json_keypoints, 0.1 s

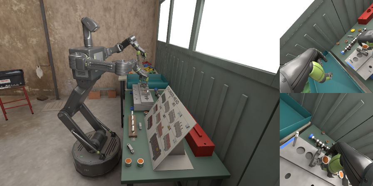R 475 120 964, 4 1 -100, 97 25 4, 15, tips 16 25 124, 16 65 125, 6 45 63, -10 43 56, -22 42 50. L 410 329 1140, 1 0 -100, -100 -1 -1, 25, tips 15 -19 124, 15 -75 125, 6 -44 74, -10 -40 66, -21 -39 60. Base. Camera 620 -1093 1403, -14 91 -40, 99 16 3
{"right": {"points": [470.4, 119.0, 1083.5, 457.9, 115.7, 962.9, 491.8, 124.3, 964.2], "thumb": [15.9, 25.0, 124.4], "index": [15.7, 65.0, 125.5], "middle": [6.3, 44.9, 62.6], "ring": [-9.7, 43.2, 55.6], "little": [-22.1, 41.8, 50.5]}, "left": {"points": [408.8, 329.7, 1259.7, 387.6, 329.1, 1139.4, 432.8, 329.3, 1140.0], "thumb": [14.8, -18.9, 123.9], "index": [14.8, -74.5, 125.1], "middle": [6.4, -43.7, 73.7], "ring": [-9.8, -40.0, 65.8], "little": [-21.5, -39.1, 59.7]}, "base": [0.0, 0.0, 0.000]}

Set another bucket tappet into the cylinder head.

{"right": {"points": [471.1, 120.9, 1075.3, 465.7, 119.4, 955.0, 485.3, 124.4, 955.8], "thumb": [17.2, 42.1, 120.1], "index": [17.4, 47.9, 120.2], "middle": [6.3, 45.0, 62.5], "ring": [-9.8, 43.4, 55.5], "little": [-21.8, 41.8, 50.4]}, "left": {"points": [408.8, 330.0, 1259.7, 387.5, 329.3, 1139.4, 432.9, 329.5, 1140.0], "thumb": [15.0, -18.4, 124.0], "index": [14.8, -74.4, 125.1], "middle": [6.4, -43.7, 73.9], "ring": [-9.9, -40.1, 65.2], "little": [-21.3, -39.1, 59.7]}}
